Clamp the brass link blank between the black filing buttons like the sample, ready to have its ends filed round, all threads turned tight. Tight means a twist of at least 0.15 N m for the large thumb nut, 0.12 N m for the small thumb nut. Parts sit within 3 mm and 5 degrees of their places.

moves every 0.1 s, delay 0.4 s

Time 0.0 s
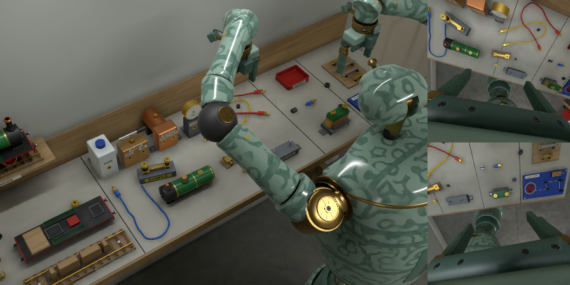C548 R608768574499600500577500564110e675739588 L519767542500600500576500564110e506728473

hold
B502503498
B506511493
L499500499 B512521487
R497500499 B517530482
B520536478
R499499499 L499500500 B522539476
B522538476
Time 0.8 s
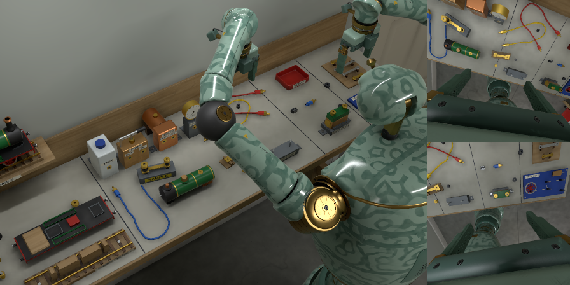C548 R607768574499600500578501563110e674739588 L518767543500600500577500563110e505728473

B519534479
B515527483
B510517489
hold
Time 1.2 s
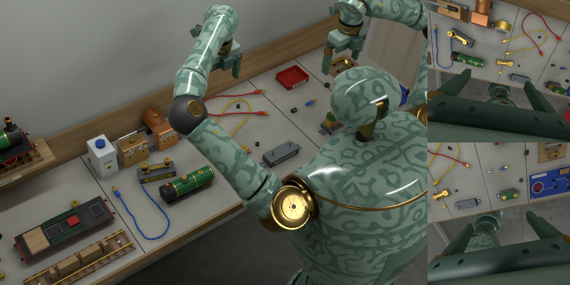C548 R596768572499600500582500558110e665739582 L505767546500600500581500558110e489728478

hold
hold
hold
hold
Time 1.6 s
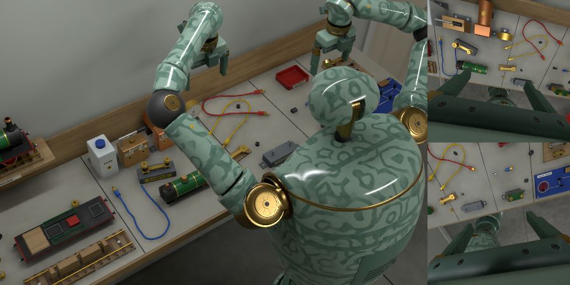C548 R589768571500600500584500554110e658739577 L497767549500600500584500555110e477728483

hold
hold
R505508505500503500460 L492499493500496500500
R509518511500507500460 L481499487500492500500
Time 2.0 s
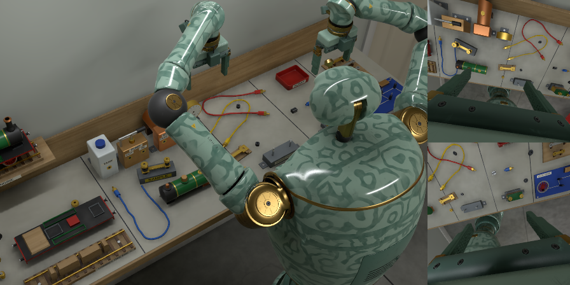C548 R590768571499600500584500554110e658739577 L498767549500600500584500555110e477728483

R515530517500510500460 L471500480500490500500
R519537522500511500462 L465499476500490500500
R521542524500511500500 L462499474500490500500
R521543525500511500500 L461499474500490500500
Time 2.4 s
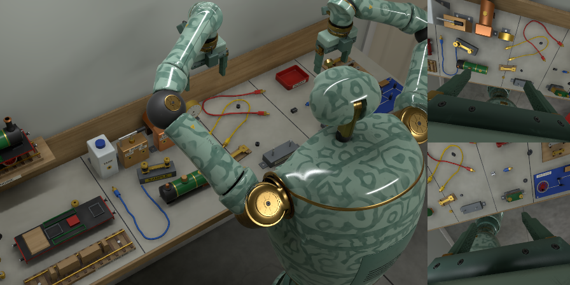C548 R591769572499600500585501553092e659740577 L497767549500600500583500556110e477728482

R521544525501512499500 L462500474500490500500
R521544525501512499500 L463499475500490500500
R520545524501511500500 L469499478500490500500
R520545524500511500500 L476499483499490500500
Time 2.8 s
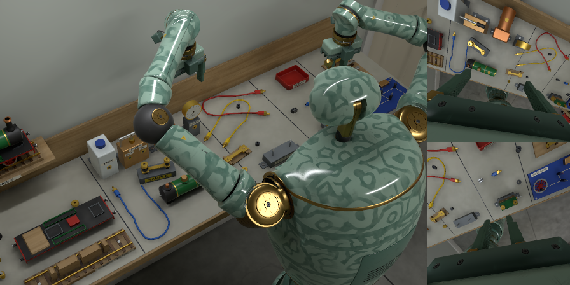C548 R599786582499600500593501538032e668749577 L481767539501600500572500569110e470729471

R520547523500512500500 L487500490499494501500
R518547522501512500500
R515545518501512500500
R512541514501511500500
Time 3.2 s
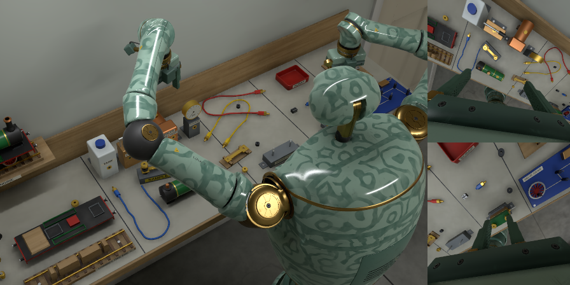C548 R608805592500600500598500522032e676759574 L466767529501600500561499579110e465731461

R507532509501510500500
R504522504500508500500
R501511501500505500500
hold
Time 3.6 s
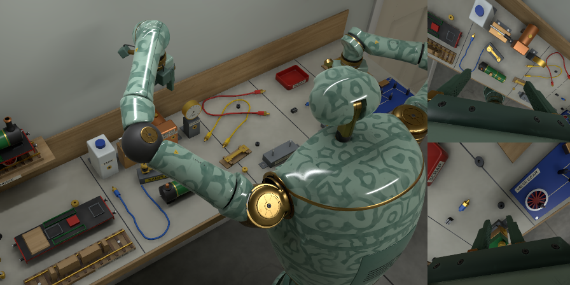C548 R615825601500600500600500505032e681766572 L464767528500600500559500581110e465731458

R500500499
hold
hold
hold
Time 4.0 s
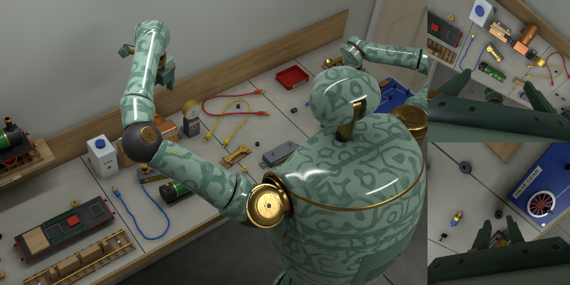C548 R616833603500600500600500495032e681769571 L464767528500600500559500581110e465731459

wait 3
R501509500
R501519501
R501521501
R500516500
R500509499
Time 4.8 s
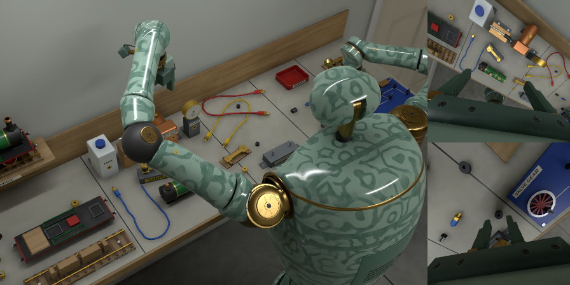C548 R616833603500600500600500495032e681769571 L464767528500600500559500581110e465731459

hold
hold
hold
R501499500500500500468
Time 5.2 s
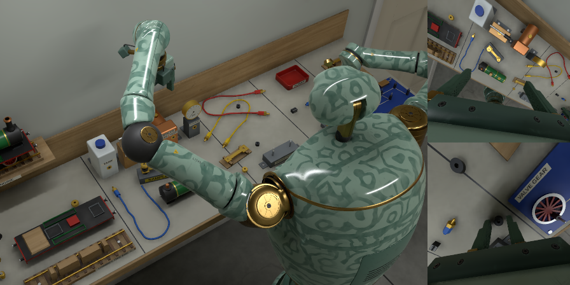C548 R617840603500600500600500495032e680771572 L464767528500600500559500581110e465731459

hold
hold
hold
R500494499
R500483499
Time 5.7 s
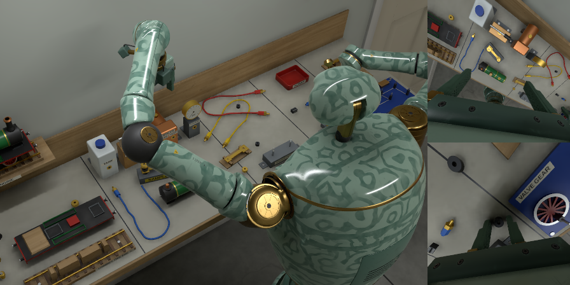C548 R617841603500600500600500495023e680772572 L464767528500600500559500581110e465731459

R498470498500499500500
R495459495500498500500
R488455489500497500500
R480457481500497500500
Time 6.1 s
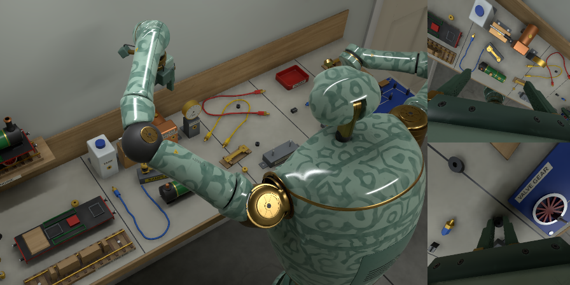C548 R617840603500600500600500495019e680771572 L464767528500600500559500581110e465731459

R473466472500497500500
R467476467500497500500e479489513
R463486464499497500500e474489515
R462493462499497500500e469492516
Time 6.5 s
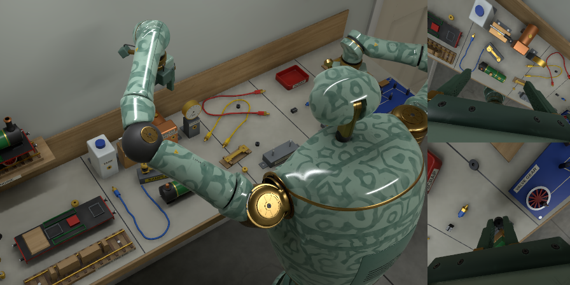C548 R613823600500600500600500498019e681768571 L464767528500600500559500581110e465731459

R461498461500497500500e464498517
R461500461500497501500e459500516
R461500461499497501500e457502515
R461500461499497501500e452501512
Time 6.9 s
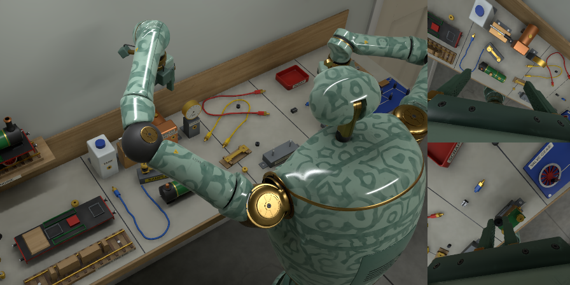C548 R599814587500600500600500502017e673763577 L464767528500600499559500581110e465731459

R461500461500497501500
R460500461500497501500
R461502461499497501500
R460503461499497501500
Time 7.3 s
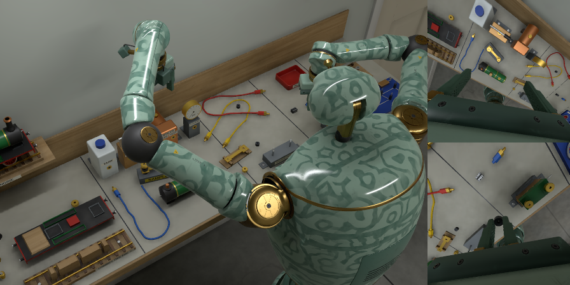C548 R585814573500600501600500506017e656762584 L464767528500600500559500581110e465731459

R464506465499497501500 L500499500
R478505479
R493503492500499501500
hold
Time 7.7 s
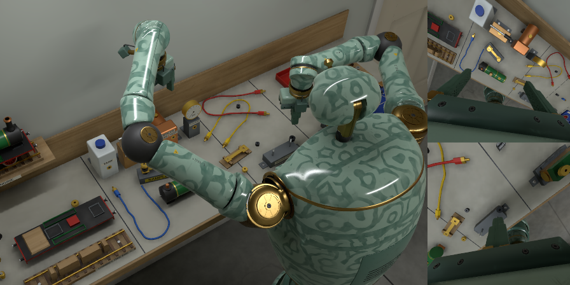C548 R566814555500600500599500511000e634762587 L464767528500600499559500581110e465731459

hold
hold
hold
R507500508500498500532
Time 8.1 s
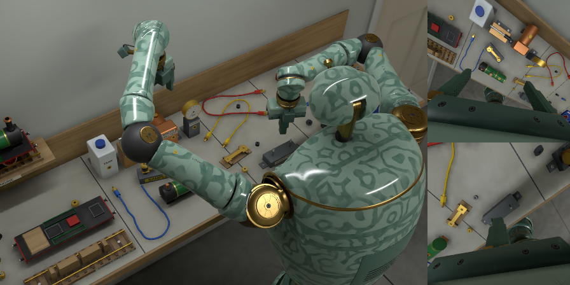C548 R559816548500600501599500513000e620764586 L464767528500600500559500581110e465731459

R514502517500495500500
R521504527500493500500
R526506534500492500500
R529507538500491500500
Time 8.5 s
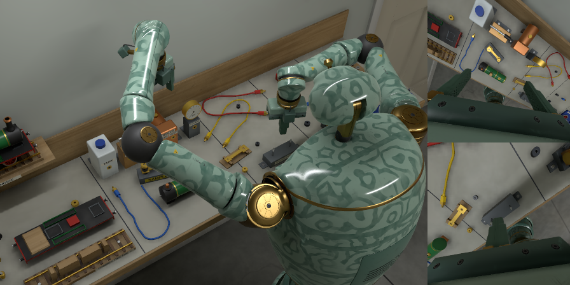C548 R559816548500600500599500514000e620764586 L464767528500600500559500581110e465731459

R530509540500491499500
R530512539500491499500
R528516538500491500500
R524522532501492500500
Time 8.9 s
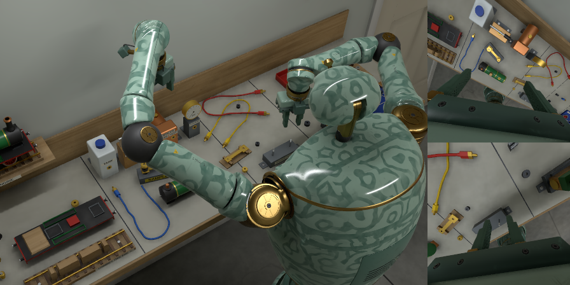C548 R568818560499600500597501524032e633763587 L464767528500600500559500581110e465731459

R520525525501492499500
R512524515501493499500
R505519506500494500500
R501511501500496500500
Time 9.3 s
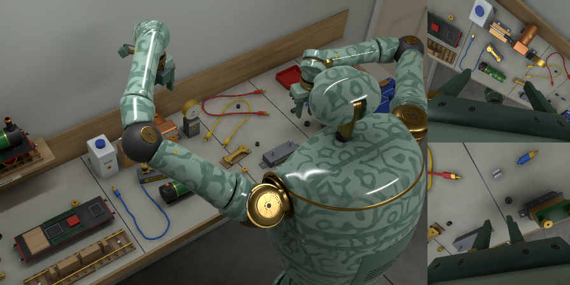C548 R580824576499600499593501536032e651764585 L464767528500600500559500581110e465731459

hold
hold
hold
R500508500
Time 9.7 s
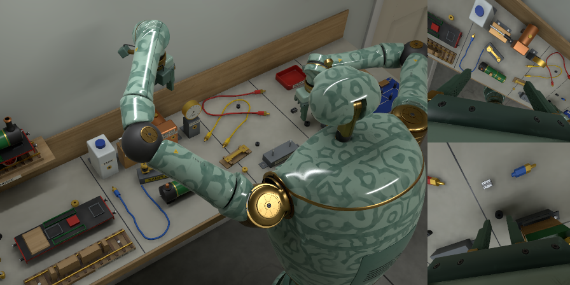C548 R585833581500600500589500545032e656768584 L464767528500600500559500581110e465731459

R501517501
R501519501
R501516500
R500509499
hold
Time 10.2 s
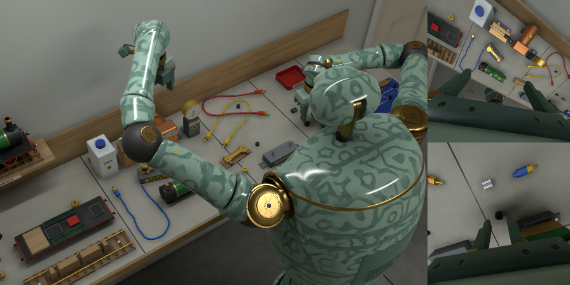C548 R585835582500600500589500546032e656769584 L464767528500600500559500581110e465731459

hold
hold
R500499500500500500468
hold
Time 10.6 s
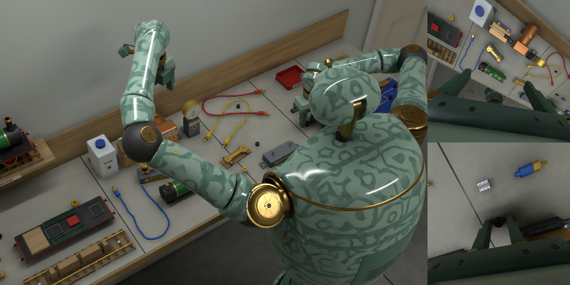C548 R585841582500600500589500545032e656772584 L464767528500600500559500581110e465731459

hold
hold
R500494499
R500485499
R499473498
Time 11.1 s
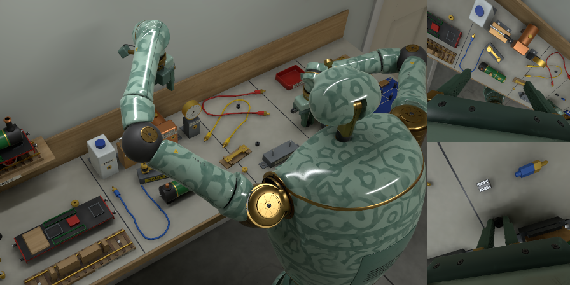C548 R585841582500600500589500545019e655772584 L464767528500600500559500581110e465731459

R497463495
R491459488500499500500
R484462479
R477469471500499500500
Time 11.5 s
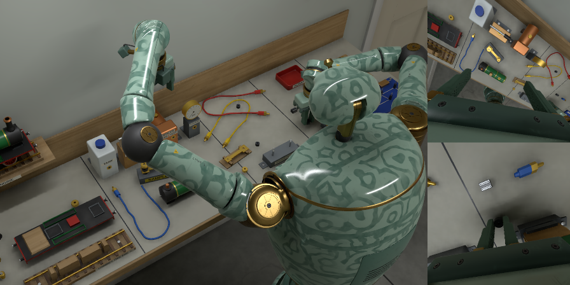C548 R585837582500600500589500545019e656770584 L464767528500600500559500581110e465731459

R472479466
R470488462500499500500
R469495460
R469499460499499501500
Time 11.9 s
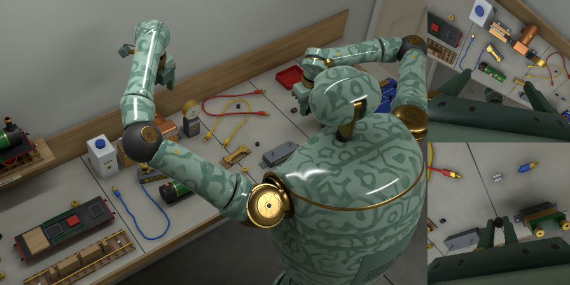C548 R580822576500600500589500546019e653763585 L464767528500600500559500581110e465731459

R469501460499499501500
R470503462e455507495
R472506465500499501500e457510493
R478509473
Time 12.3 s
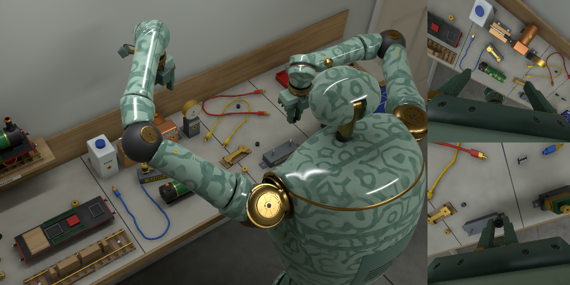C548 R567817560500600501588499547019e636760587 L464767528500600499559500581110e465731459

R487511483
R494509491
hold
R500501499500499500500
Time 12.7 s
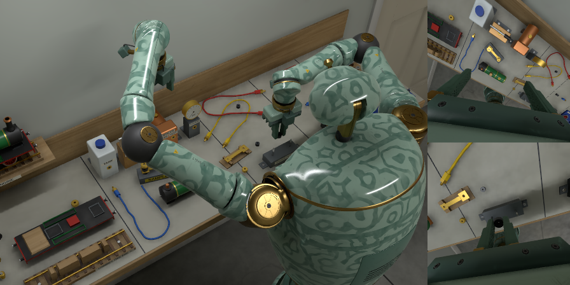C548 R554819545500600501587500549019e617763585 L464767528500600500559500581110e465731459

hold
hold
R501500499499500501500
R501502498499500502500
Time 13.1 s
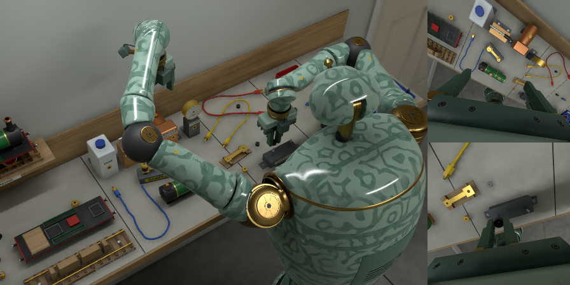C548 R552822542499600500587500549019e611765584 L464767528500600500559500581110e465731459

R501503496498501503500
R502504496498501503500
R501505497498500503500
R501505498499500503500
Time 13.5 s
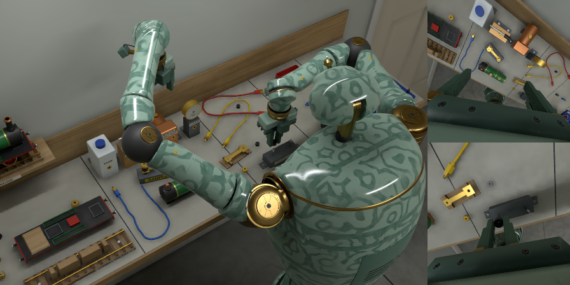C548 R552822542499600500587501549019e611765584 L464767528500600500559500581110e465731459

R501505498
R501505499
R501505500
R502505501
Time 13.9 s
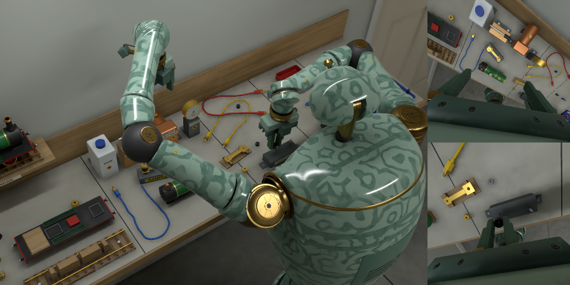C548 R552825541495600497587506549019e613768585 L464767528500600500559500581110e465731459

R502506501
R502506501
R502506501500500499500
R502506501
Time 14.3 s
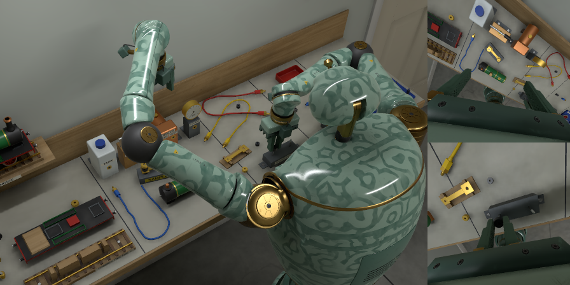C548 R552827541494600497587507549019e614770585 L464767528500600500559500581110e465731459

R501506500501500497500
R501506500503500495500
R500505500503500495500
R500505500502500497500
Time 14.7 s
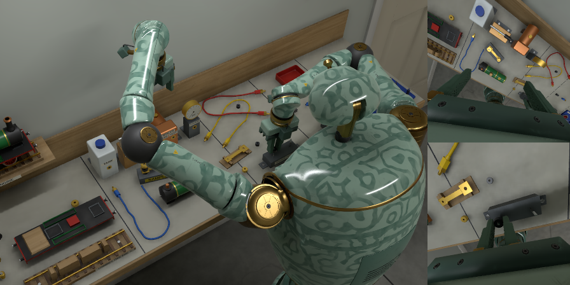C548 R552829541493600497587507549019e615772585 L464767528500600500559500581110e465731459

R500505500
R500506499
R500506499
R500505500
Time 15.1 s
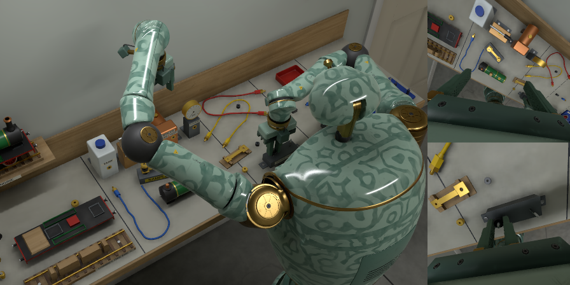C548 R552832541499600500587501549019e611771584 L464767528500600500559500581110e465731459

hold
hold
hold
R500501500500500500510
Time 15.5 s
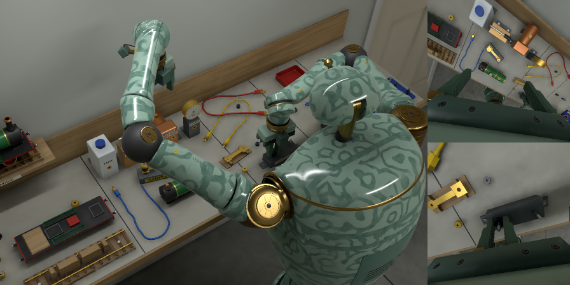C548 R552834541500600500587500549019e610772584 L464767528500600500559500581110e465731459

R500501500500500500507
R501500499
hold
R501495499
R500485500500501500500
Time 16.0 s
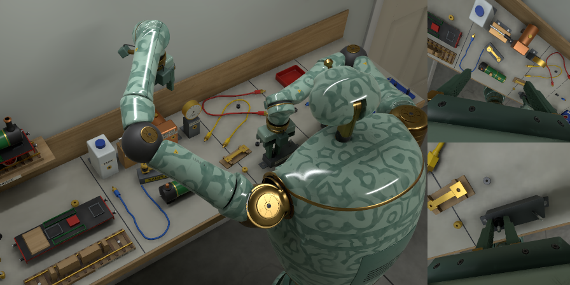C548 R552835541500600500587500549029e610773584 L464767528500600500559500581110e465731459

R499473503500502500500
R496463510500503500500e504480501
R491462520500503500500e504478500
R485469534500503500500e505479500
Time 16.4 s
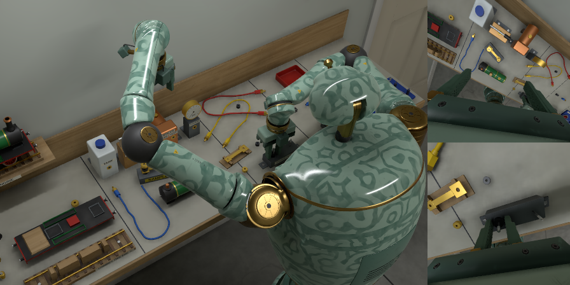C548 R552834541500600500587500549026e610772584 L464767528500600500559500581110e465731459

R480481544e503486500
R478490549500502500500
R477495551501503500500
R477498551501503500500
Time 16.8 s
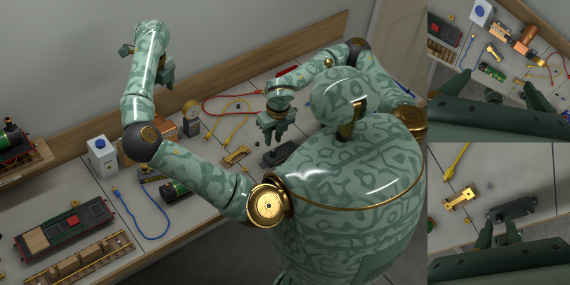C548 R550821545500600500589500546026e612765584 L464767528500600500559500581110e465731459

R478501551501503500500
R478504551501503500500
R477508550501503500500
R478515548501502500500
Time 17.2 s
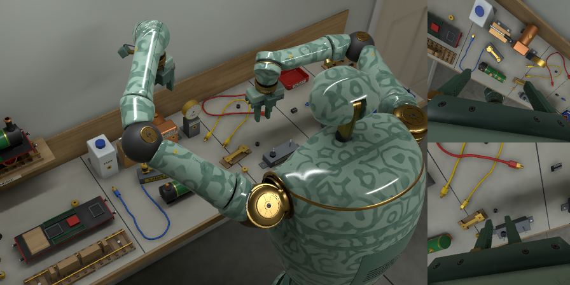C548 R542815564500600499590500543026e612760584 L464767528500600500559500581110e465731459

R481524542501502500500
R486533532501503501500
R491536521501503501500
R495531510
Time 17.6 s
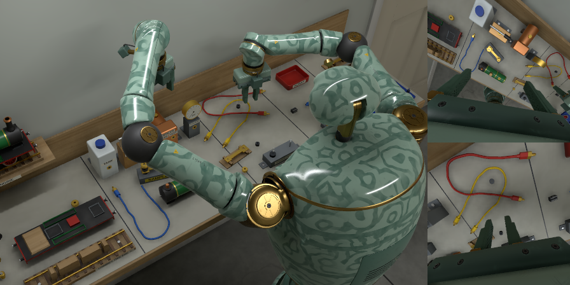C548 R533816586500600499592500539026e605759581 L464767528500600500559500581110e465731459

R498522503501501500500
R500511500501501500500
hold
hold
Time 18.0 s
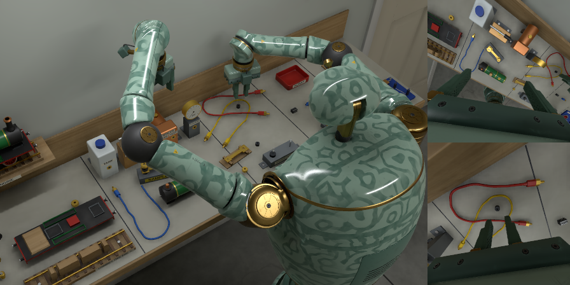C548 R527828600500600499594501535026e596767578 L464767528500600500559500581110e465731459

hold
R499507500
R498515500
R499519499
